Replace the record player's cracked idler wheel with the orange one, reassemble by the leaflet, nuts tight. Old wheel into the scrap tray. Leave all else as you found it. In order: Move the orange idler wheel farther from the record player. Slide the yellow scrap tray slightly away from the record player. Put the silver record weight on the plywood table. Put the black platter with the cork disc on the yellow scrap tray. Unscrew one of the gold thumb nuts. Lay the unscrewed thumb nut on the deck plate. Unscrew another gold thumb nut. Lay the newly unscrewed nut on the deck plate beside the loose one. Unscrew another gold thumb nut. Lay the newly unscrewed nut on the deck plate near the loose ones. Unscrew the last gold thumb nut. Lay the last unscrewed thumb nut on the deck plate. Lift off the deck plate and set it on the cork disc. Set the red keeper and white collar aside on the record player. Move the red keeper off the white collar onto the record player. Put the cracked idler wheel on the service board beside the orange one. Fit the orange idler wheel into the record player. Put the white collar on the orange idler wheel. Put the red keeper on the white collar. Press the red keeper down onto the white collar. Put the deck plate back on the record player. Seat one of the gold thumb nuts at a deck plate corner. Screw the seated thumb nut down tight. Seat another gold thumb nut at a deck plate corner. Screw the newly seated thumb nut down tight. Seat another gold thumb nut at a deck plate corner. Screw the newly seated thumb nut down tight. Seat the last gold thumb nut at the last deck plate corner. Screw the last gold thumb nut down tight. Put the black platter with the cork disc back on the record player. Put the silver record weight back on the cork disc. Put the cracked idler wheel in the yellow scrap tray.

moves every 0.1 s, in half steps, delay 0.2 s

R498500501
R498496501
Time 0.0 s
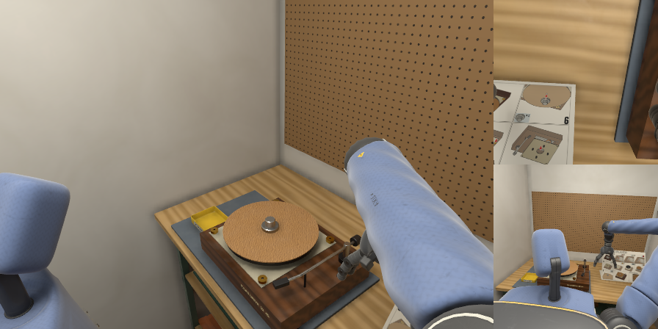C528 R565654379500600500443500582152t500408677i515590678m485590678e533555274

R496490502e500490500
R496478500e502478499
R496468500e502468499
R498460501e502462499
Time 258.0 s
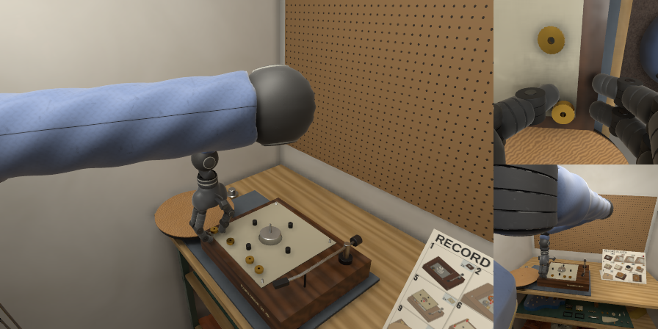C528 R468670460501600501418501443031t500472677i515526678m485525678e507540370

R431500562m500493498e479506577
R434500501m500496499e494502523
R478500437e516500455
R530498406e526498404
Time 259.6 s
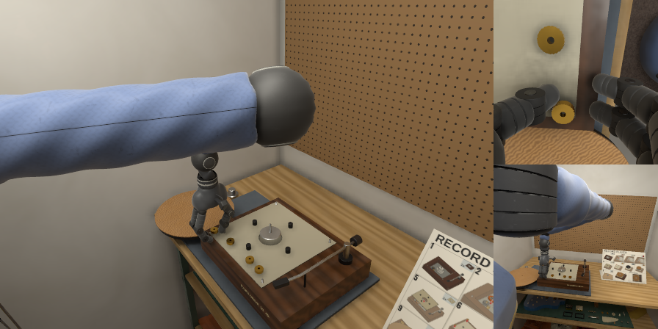C528 R468670460501600501418501443030t500473677i515526678m485525678e507540370

R431498562
R433500503
R478502437
R531500405
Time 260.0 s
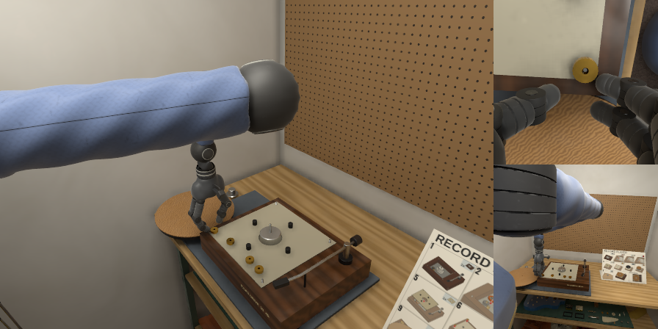C528 R462670473501600500418500443031t500473677i515527678m485526678e504540383

R561500438
R564508495e507496476
R518502563
R460500594
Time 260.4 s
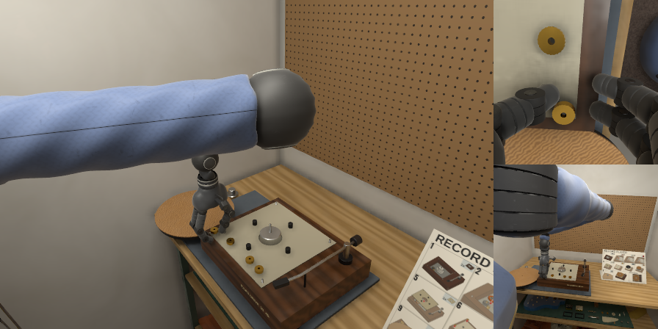C528 R468670460501600501418501443031t500472677i515526678m485526678e507541370

R430500564
R434500501
R478500437e514498454
R531498405e528490405
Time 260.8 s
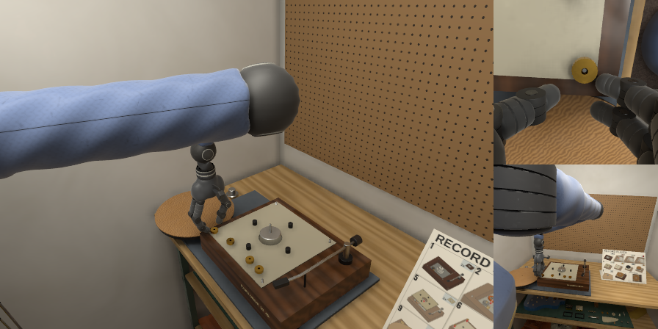C528 R462670473500600500418500443031t500473677i515527678m485526678e504542383

R561498438
R564508495t500506499
R519504564t500502500
R462500595e475504597
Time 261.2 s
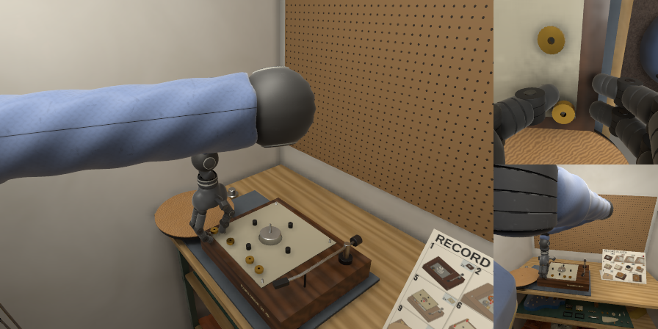C528 R468670460501600501418501443031t500472677i515526678m485526678e507540370

R450498577t500499500e477502584
R473498540m500496499
Ri500492499
Ri500494499
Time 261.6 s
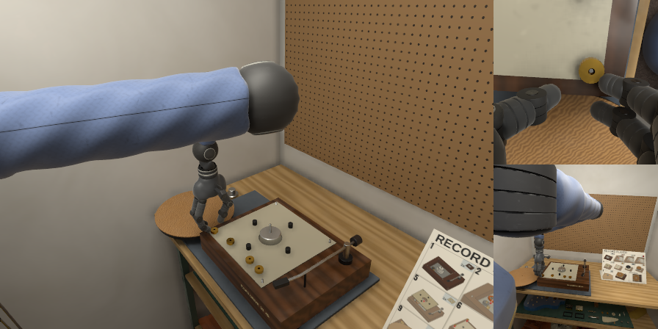C528 R464670475500600500418500443032t500473677i515530679m485526678e503541384

R497500498i500494499m500501500
R477500484500500500500i500493499m500501500
R457500464i500493498
R481500432i500498499
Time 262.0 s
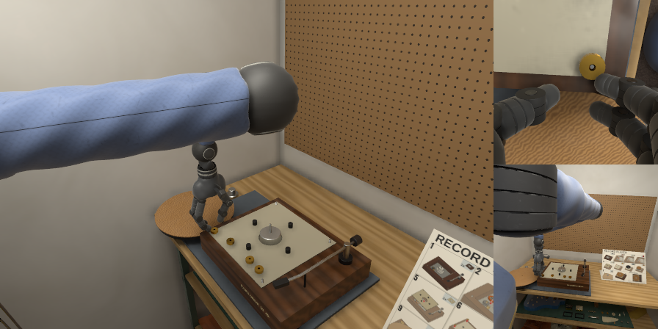C528 R464670475500600500417501444031t500473677i515527678m485525678e503541385

R529498408i500502500e526494409
R562500438i500504501m500499500e521490423
R565508496t500505500e506498477
R520502562t500502500e491502549
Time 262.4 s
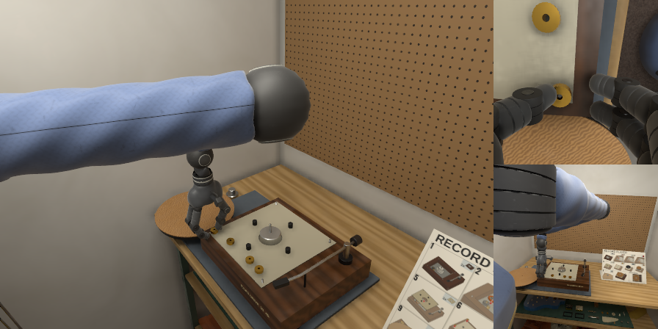C528 R464669460501600501418501443032t500471677i515523677m485526678e506541374

R463500593e476506595
R454502553499488497500e483502564
R482504483501470498500e504494491
R504504455503442499500i500493499
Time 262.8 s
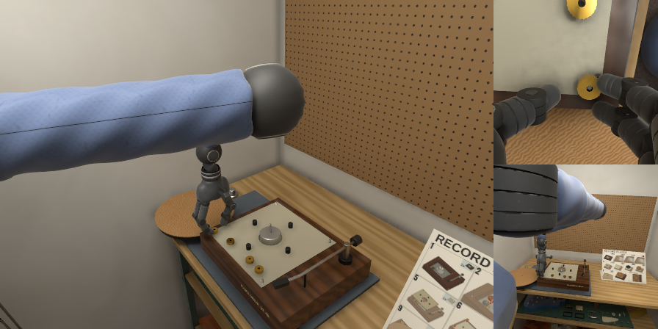C528 R465670472500600500418500442034t500473677i515532679m485527679e505541380

R504502473502416501500
R496502495500404500500i500498500e498478506
R496500502501404498500i500500499
R497498501501432498500i500501500
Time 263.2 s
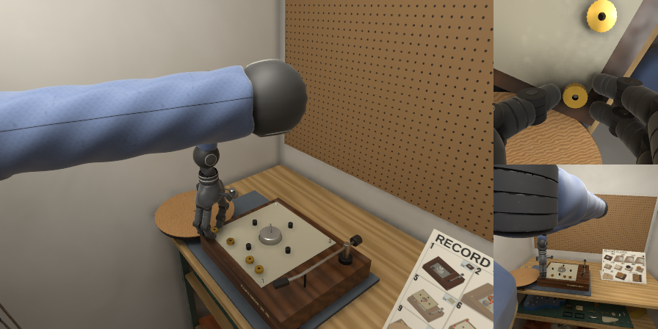C528 R466671467500600500455500411029t500473677i515525678m485526678e505539378

R496502495500470500500
hold
R497500501
Rt500502500i500498500m500498500
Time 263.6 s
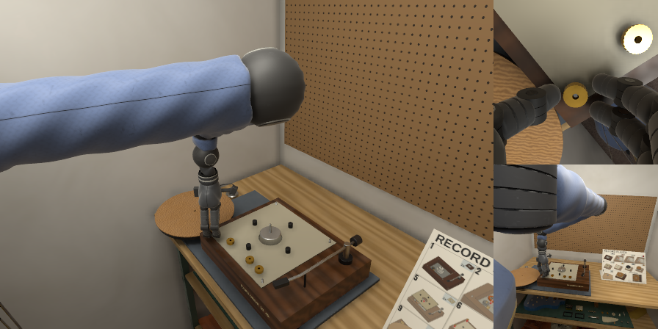C528 R466671466500600500493500400030t500473677i515526678m485526678e505535379

Rt500505500i500495500m500494500
Rt500505500
Rt500505500i500495500m500494500
Rt500501500i500495500m500494500
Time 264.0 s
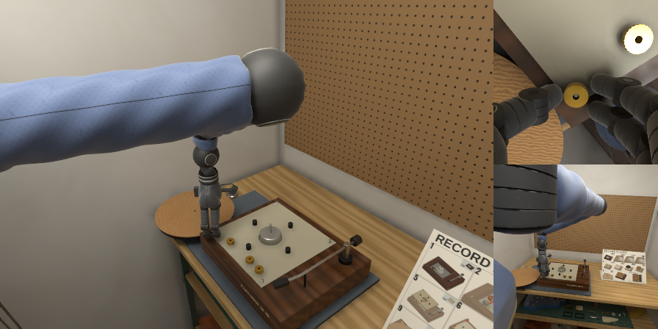C528 R466671467500600501493501400024t500476677i515523678m485522678e505535379

Ri500495500m500494500
Ri500495500m500494500
Ri500495500m500499500
Ri500495500m500500499
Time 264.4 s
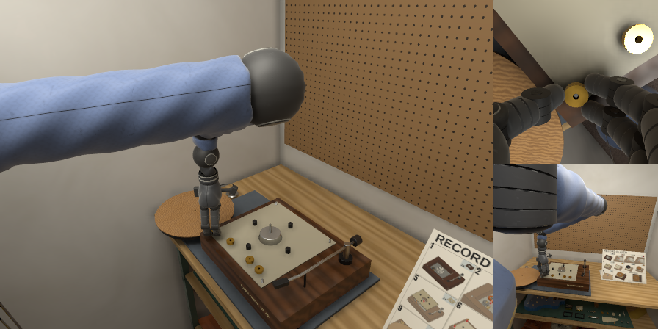C528 R466671467500600501493501400017t500477677i515517678m485516679e505535379

Ri500495500
Rt500508497i500496498m500492497
Rt500516494i500490495m500485495
Rt500519492i500488494m500483494
Rt500519492
Rt500521491i500488495m500482493
Rt500523490i500487494m500480492
Rt500524489i500486493m500479491
hold
Ri500487494
R497500498500518500500i500488495
R497500498500542500500
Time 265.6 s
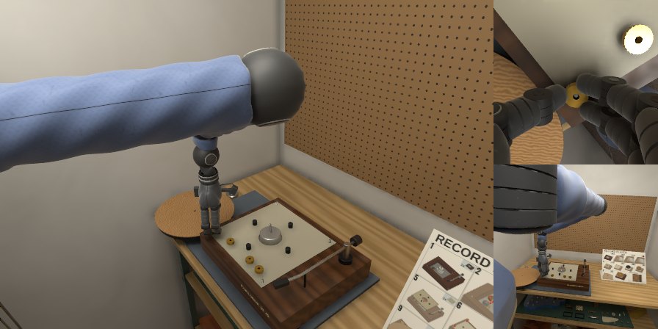C528 R466671467500600501493501400010t500480676i515509676m485515678e505535379

R496502499500556500500
R496504499500560500500t500520491i500491496m500477489
R494506501499562502500t500513495i500490496m500482493e501514498
R494506501499562502500t500513494i500490495m500481492
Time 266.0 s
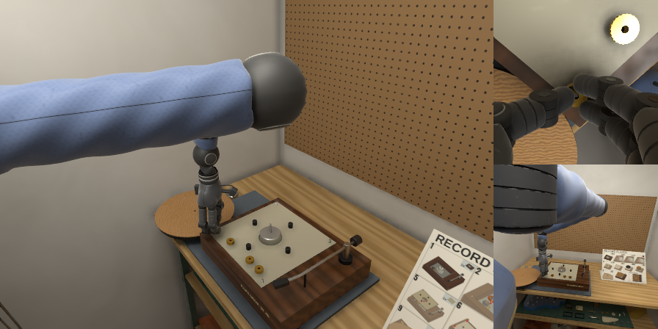C528 R466670467500600501468501405000t500489672i515506675m485513678e505537378

R494506501500560500500t500514494i500489495
R494508501500560500500i500489494
R496508502499550502500
R496508502499534502500
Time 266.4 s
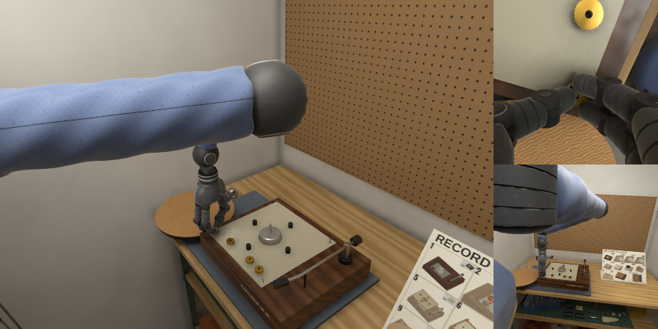C528 R466670466501600501431501428000t500489672i515505675m485513678e506540377

R494508501500526500500
R497500501500500500500
hold
hold
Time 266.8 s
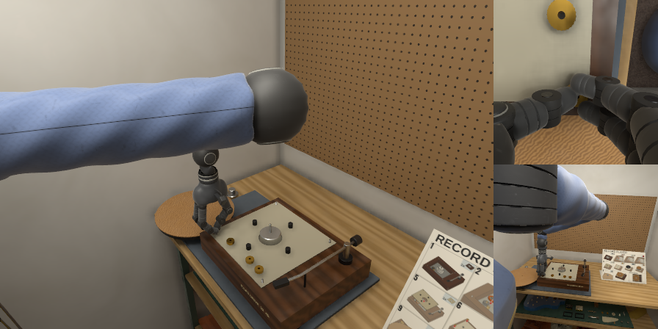C528 R466670466501600501414501449000t500490672i515504675m485513678e506542376

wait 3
Rt500510495i500496497m500484493
R497500501t500497500i500508501m500498497
Rt500484503i500521503m500511499
R497498501t500480504i500525504m500515500
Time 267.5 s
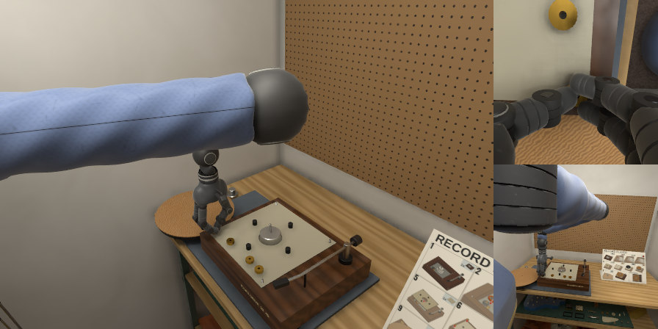C528 R466670466500600500416501446000t500490673i515503675m485513678e506542376

R497494501t500479505i500525504m500517502
R498486499t500491502i500511501m500509501
R504472493i500503500
R515462486499498502500t500501500m500499500
